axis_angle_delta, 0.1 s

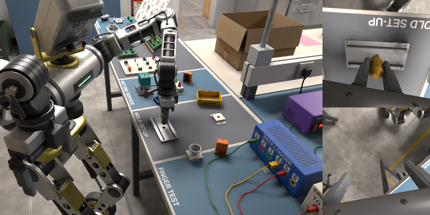R 268 -381 288, 0 0 -100, 0 100 0, 110. L 359 137 61, 0 0 -100, -46 89 0, 25. Base. Camera 588 -675 723, -23 78 -59, 95 32 4

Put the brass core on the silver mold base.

right position: 0.0 0.0 0.0
left position: 0.0 0.0 -0.7; gripper: 1.7
base: 0.0 0.0 0.0
